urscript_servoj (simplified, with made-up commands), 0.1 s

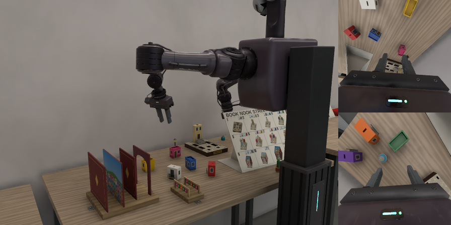R joints 92 25 -123 71 -73 10 -95, 523 -246 98, -14 -19 -97, -78 62 -1, 66. L joints 113 78 -115 116 -71 13 59, 429 292 244, 10 -29 -95, 94 34 0, 38. Torso joints 790. Base. Camera -687 969 532, 83 -52 -19, -53 -85 -2
right: servoj([1.6115, 0.4392, -2.1511, 1.2453, -1.2794, 0.1772, -1.6616])
right: rq_move(103)
left: servoj([1.9772, 1.3681, -1.9998, 2.0291, -1.2396, 0.2278, 1.0282])
left: rq_move(168)
set_torso([0.790])
set_base([0.000, 0.000, 0.0000])

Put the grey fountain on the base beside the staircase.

right: servoj([1.5900, 0.5874, -2.0726, 1.2797, -1.2292, 0.1611, -1.4608])
left: servoj([1.9774, 1.3688, -2.0000, 2.0282, -1.2400, 0.2278, 1.0269])
set_base([0.000, 0.000, 0.0001])
